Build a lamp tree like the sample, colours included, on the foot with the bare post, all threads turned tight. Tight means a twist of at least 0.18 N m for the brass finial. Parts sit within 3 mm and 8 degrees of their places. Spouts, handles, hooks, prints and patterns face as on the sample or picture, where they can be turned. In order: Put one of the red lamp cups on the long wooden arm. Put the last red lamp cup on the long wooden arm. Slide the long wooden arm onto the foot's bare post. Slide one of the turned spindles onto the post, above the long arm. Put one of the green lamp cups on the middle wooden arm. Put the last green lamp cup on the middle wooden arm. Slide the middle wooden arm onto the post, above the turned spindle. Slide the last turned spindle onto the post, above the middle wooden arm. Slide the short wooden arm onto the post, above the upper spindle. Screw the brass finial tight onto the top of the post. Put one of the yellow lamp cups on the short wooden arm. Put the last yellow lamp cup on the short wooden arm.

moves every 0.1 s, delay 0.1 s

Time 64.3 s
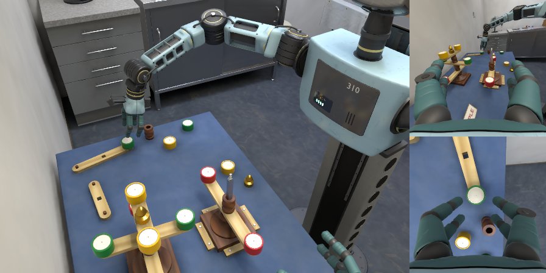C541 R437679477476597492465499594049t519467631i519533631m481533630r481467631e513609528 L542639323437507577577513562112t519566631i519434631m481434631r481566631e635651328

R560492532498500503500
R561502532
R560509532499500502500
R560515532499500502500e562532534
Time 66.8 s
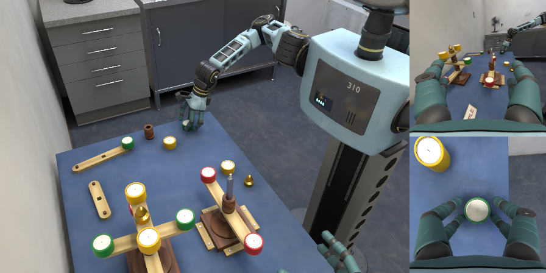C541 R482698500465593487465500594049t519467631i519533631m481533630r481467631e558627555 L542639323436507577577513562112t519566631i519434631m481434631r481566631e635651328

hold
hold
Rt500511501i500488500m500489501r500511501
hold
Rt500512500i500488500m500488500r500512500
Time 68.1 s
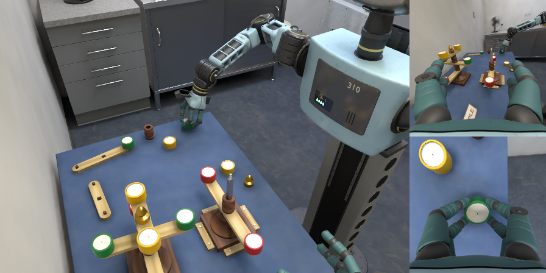C541 R482694499465593487465500594021t520482629i519519630m481520630r481479630e558626555 L542639323436507577577513562112t519566631i519434631m481434631r481566631e635651328

R486454481i500478490r500523490e479499496
R483448477t498512496i500478491m500479491e470495493
R480445474t498514495i500476489m500476489r500526488e464491491
R479444472t498516493i500473487m500473487r500529486
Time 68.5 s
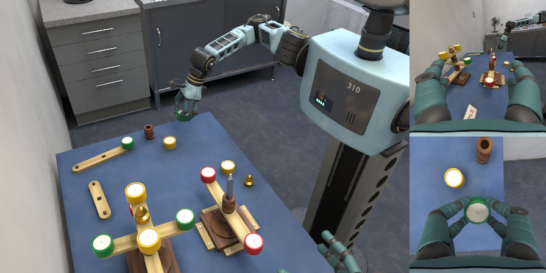C541 R476677493465593487465500594022t520481630i519519630m481520630r481479630e549625553 L542639323436507577577513562112t519566631i519434631m481434631r481566631e635651328

R478443471t499515494i500475488m500475488r500527487
R478443470t499511496i501480492m501480492r501522491
R478443470499500501500r501522491
R478443469m501480492r501522491
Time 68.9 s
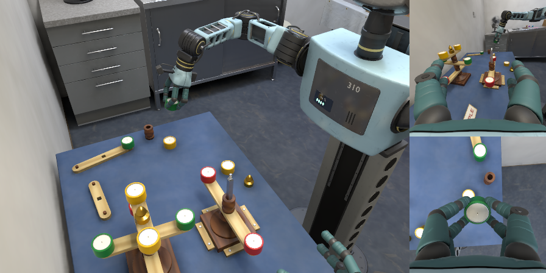C541 R468658482465593487465500594022t520481629i519519630m481520630r481479630e534617547 L542639323436507577577513562112t519566631i519434631m481434631r481566631e635651328

R478444469i501479491m501479492r501522491
R479446471
R481452475t498514495i501475488m501476489r501526488
R485461480t498516494i501472486m501472487r501529486
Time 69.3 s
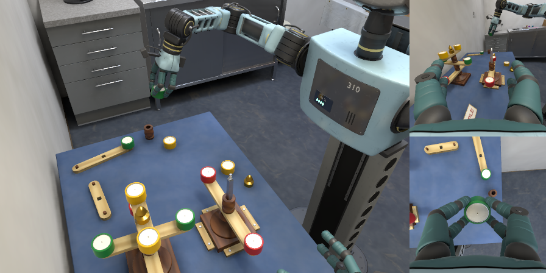C541 R460638472465593487465500594022t520481629i519519630m481520630r481479630e522608537 L542639323436507577577513562112t519566631i519434631m481434631r481566631e635651328

R489471485t498519492i501469483m501469484r501532483
R494482491i501469484m501470484r501532483
R497491496i501470485m501470485r501532484
Rt498518493i501470485m501470485r501531484
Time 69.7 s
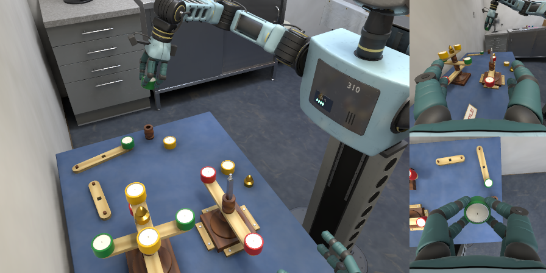C541 R456629466465593487465500594022t520481629i519519630m481520630r481479630e518603532 L542639323436507577577513562112t519566631i519434631m481434631r481566631e635651328

Rt498516494i501473487m501474487r501528486
Rt498511497i501479492m501480492r501522491
Ri501479492m501480492r501522491
Rt498512496i501479491m501480492r501522491
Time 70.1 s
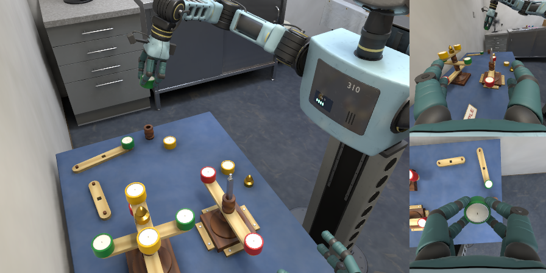C541 R456628466465593486465500594023t520480630i519520630m481520630r481479630e518603532 L542639323436507577577513562112t519566631i519434631m481434631r481566631e635651328

Ri501478491m501481492r501522491 L501499501
R501495501i501479491m501481492r501521491e500491499 L501494501e499496500
R501487501i501479491m501481492r501521491e500483499 L501487501e499488500
R501477501i501479491m501481492r501521491e500476499 L501477500e499479499
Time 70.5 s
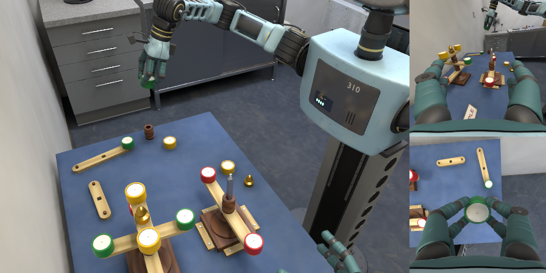C541 R456628466465593487465500594024t519480630i519520630m481520630r481479630e518601532 L542638323436507577577513562112t519566631i519434631m481434631r481566631e635649328

R502470500i501479491m501481492r501521491e499474498 L502470500e498474499
R502469500i501479491m501480492r501521491e498472498 L501469501e498473499
R501471500i501479491m501480492r501521491e499472498 L501471501e498473500
R501473501i501479491m501480492r501522491e499473499 L501474501e499474500
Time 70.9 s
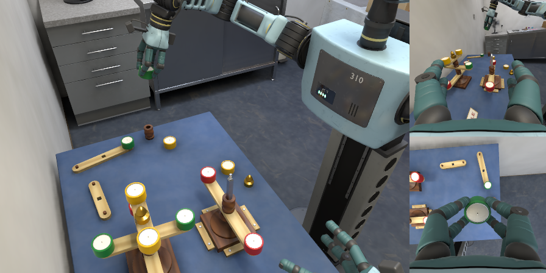C541 R456618466464592486465500594023t519480630i519520630m481520630r481479630e518592532 L542628323436507577577513562112t519566631i519434631m481434631r481566631e635640327

R501477501i501479491m501480492r501522491e500475500 L501478501e499475500
R501485501i501479491m501480492r501522491e500481500 L501485501e499481501
R501493501i501479491m501480492r501522491
Ri501479491m502480492r501522491
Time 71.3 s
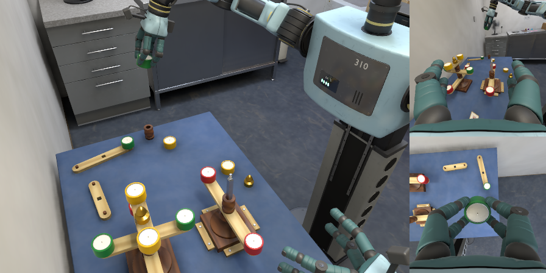C541 R456611466465593487465500594024t519480630i519520630m481520630r481479630e518585532 L542621323436507577577513562112t519566631i519434631m481434631r481566631e635633328

Ri502479491m502480492r502522491
Ri502479491m502480492r502522491
Ri502479491m502480492r502522491
Ri502479491m502480492r502522491
